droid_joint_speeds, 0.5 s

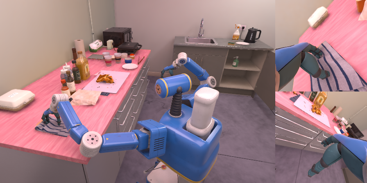R joints -31 102 86 119 109 -100 38, 337 -349 523, 0 0 -100, 100 0 0, 96, tips 15 -12 123, 21 106 124, 4 106 125. L joints 79 89 -55 77 76 -81 36, 613 520 432, 1 0 -100, -87 -49 -1, 64, tips 12 -9 124, 21 -90 126, 4 -86 125. Torso joints 315. Base. Camera -352 794 1136, 58 -65 -49, -74 -67 0

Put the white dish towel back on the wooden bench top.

[0.01, 0.00, 0.01, 0.01, 0.00, -0.01, 0.01, 0.00, 0.000, 0.000, 0.000, 0.000, 0.000, 0.000, 0.000, 0.000, 0.000, 0.20, -0.51, -0.02, -0.86, -0.18, 0.08, -0.38, 0.35, 0.000, -0.003, -0.001, -0.001, 0.003, 0.000, 0.000, 0.000, 0.000, 0.000, -0.001, -0.001, 0.002]
